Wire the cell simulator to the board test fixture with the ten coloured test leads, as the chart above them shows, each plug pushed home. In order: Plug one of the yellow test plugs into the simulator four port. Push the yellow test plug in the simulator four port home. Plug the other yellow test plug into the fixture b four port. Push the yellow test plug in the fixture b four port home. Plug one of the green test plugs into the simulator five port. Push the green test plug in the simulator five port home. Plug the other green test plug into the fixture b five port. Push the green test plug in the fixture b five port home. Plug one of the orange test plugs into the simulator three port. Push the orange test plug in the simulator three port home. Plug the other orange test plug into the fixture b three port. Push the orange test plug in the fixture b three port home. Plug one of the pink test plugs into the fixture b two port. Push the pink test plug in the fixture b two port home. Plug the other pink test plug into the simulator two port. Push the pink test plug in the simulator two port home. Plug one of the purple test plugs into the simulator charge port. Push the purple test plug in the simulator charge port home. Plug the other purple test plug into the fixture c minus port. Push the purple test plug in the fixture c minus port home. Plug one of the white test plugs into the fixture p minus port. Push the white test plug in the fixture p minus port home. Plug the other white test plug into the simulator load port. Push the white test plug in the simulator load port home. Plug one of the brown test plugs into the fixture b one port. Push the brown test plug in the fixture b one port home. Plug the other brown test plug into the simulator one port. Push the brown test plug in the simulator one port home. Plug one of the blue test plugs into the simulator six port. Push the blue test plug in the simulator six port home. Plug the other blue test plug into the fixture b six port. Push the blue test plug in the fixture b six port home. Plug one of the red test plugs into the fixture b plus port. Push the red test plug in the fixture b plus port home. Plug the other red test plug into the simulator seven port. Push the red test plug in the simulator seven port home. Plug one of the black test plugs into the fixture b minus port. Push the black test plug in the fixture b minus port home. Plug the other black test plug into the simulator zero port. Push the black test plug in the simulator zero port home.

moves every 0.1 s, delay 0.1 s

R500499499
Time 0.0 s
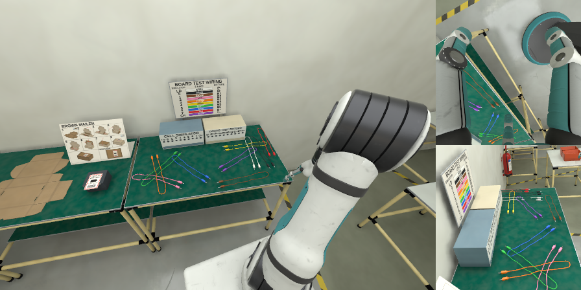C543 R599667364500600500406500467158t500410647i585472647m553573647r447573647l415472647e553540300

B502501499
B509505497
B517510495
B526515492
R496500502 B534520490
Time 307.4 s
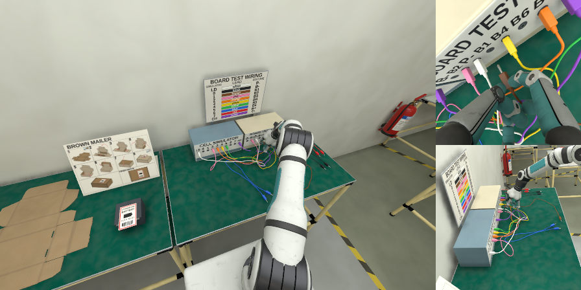C543 R578699467483587547530550419039t500528600i511499643m516522609r484522608l488498643e560596353

hold
R500498499501500500500
R499499501
R498499504501501501500
R497500507502501501500
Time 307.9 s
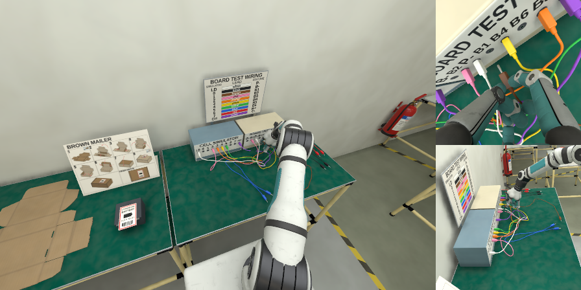C543 R578699468482586548530551419039t500528600i511499643m516522609r484522608l488498643e560597353

R496499511
R495499512
R495498512
R496499509
R497499505
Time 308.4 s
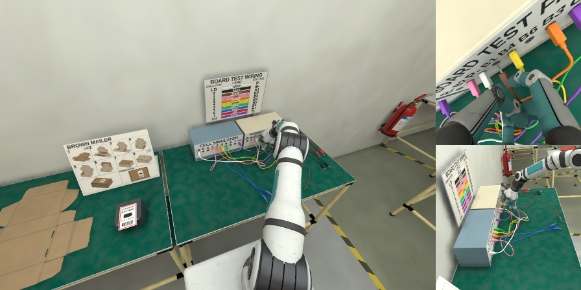C543 R576699474482585549529552420039t500528600i511498643m516522609r484522608l488498643e559604355

R498499502
hold
hold
R498498502
R497498504
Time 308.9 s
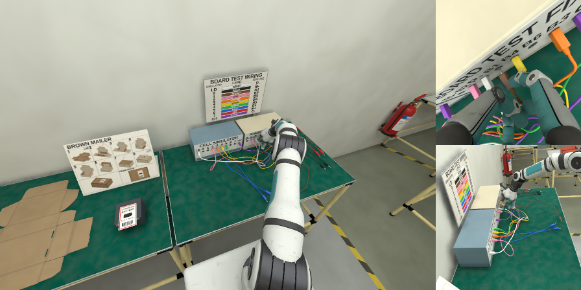C543 R575699476482585549529552420039t500528600i511499643m516522609r484522608l488499643e559605355

R497498504
R497498504
R498500502
R498500501
R499500499
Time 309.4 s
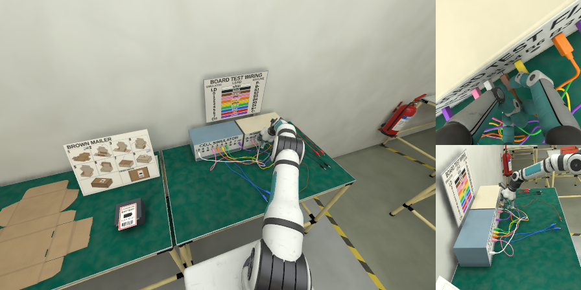C543 R575699477482585549529552420039t500528600i511501642m516522609r484522608l488501642e559607356

R499499498
hold
hold
Ri506498500l495498500
Rl494498500
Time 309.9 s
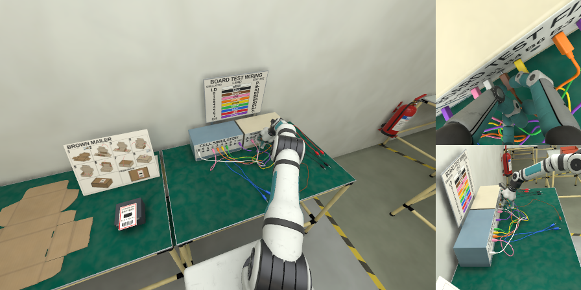C543 R575699477482585549529552420039t500528600i512500642m516522609r484522608l488500642e559606356

Ri506497500l494497500
Ri506497500l494497500
R500499498i506498500l494498500
Ri506499499l494499499
Ri507500499l493500499
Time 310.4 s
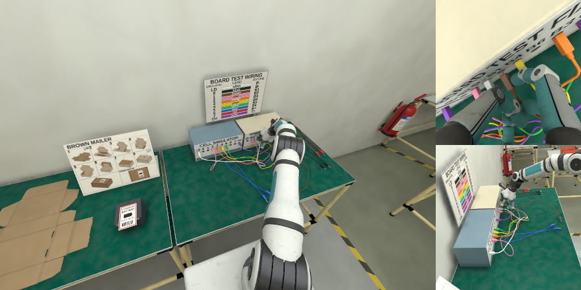C543 R575699477482585549529552420039t500528600i518497640m516522609r484522608l482497640e559606356

Ri508501500l492501500
Ri510501503l490501502
Ri508502504l492502504
Ri503503503l497503503
Ri500503502l501503502
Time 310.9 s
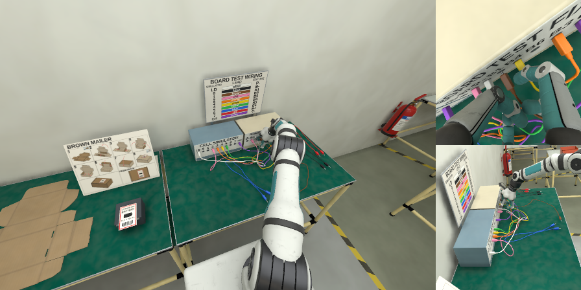C543 R575699477482585549529552420039t500528600i522497639m516522609r484522608l478497640e559606356

Ri497503501l504503501
R500502495499500500500i497503501l504501501
R501502491498500499500i498501502l503499502
R502502489i501499503l499497502
R501501491499500500500i504497502l496496502
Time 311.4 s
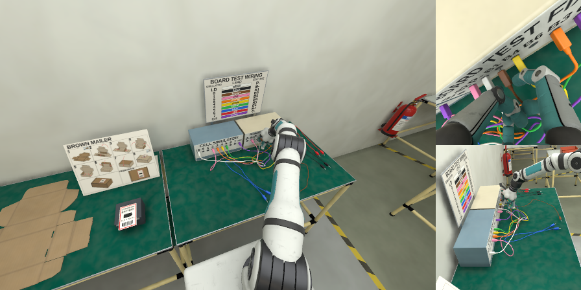C543 R575700475483586548529551419039t500528600i518499642m516522609r484522608l482498642e559605355

R501499494i501497502l498497502
R500498497i499497502l501499502
Ri497498501l503500501
Ri497499502l503500501
Ri494501500l506501500
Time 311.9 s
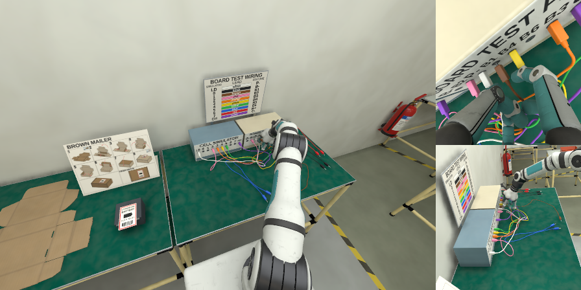C543 R575700473483586547529550419039t500528600i518495645m516522609r484522608l482495645e559603355

Ri489503495l510502496
Ri488503494l511503494
Ri489503493l511503494
Ri489503493l510503494
Ri488502492l511503494
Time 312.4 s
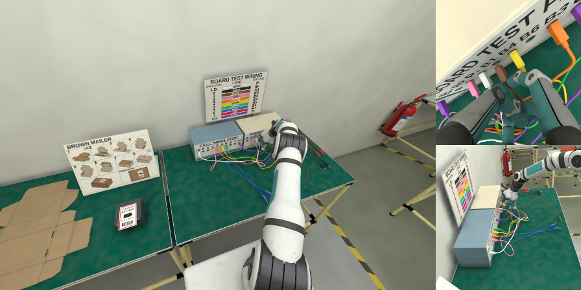C543 R575700473483586547529550419039t500528600i510498642m516522609r484522608l490497642e559603355

hold
hold
Rl510502493
hold
hold
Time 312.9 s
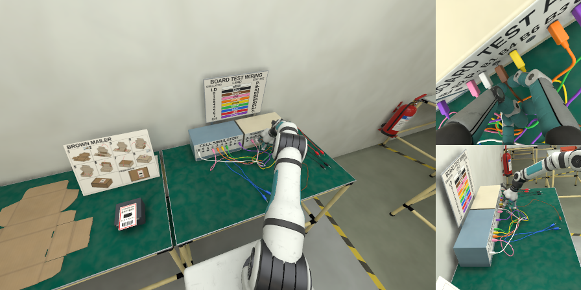C543 R575700473483586547529550419039t500528600i510498642m516522609r484522608l490498643e559603355

R499498501
R498498504
R496497507
R495497509
R495497509
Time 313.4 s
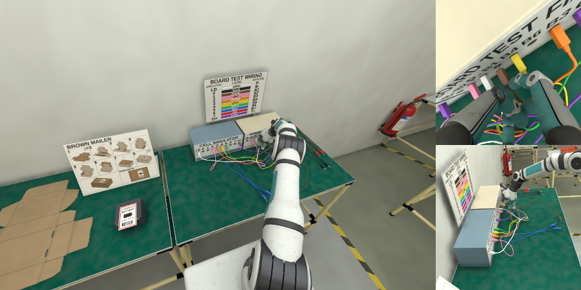C543 R575699475483587547529550418039t500528600i510502641m516522609r484522608l489503641e559605356

R496497509l511495495
R496497508i489494495
R496497507i490493496l510491496
R496496506
R496495505
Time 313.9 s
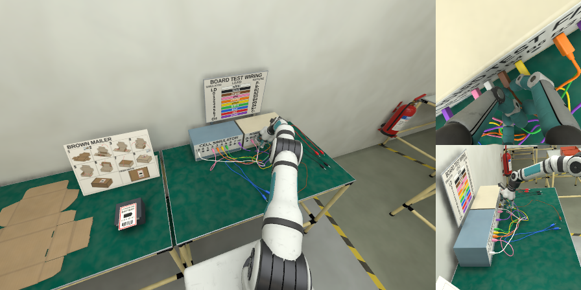C543 R574699478483587546529549418039t500528600i509504640m516522609r484522608l489506640e558610357

R496496505l510491497
R496498505
R496499505
R496500504
R498500501
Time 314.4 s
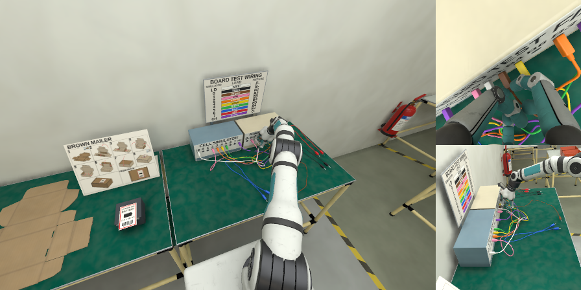C543 R574699479483587547529550418039t500528600i510505640m516522609r484522608l489507640e558610357

R499500497
R500499494
R500499492
R499498494
hold
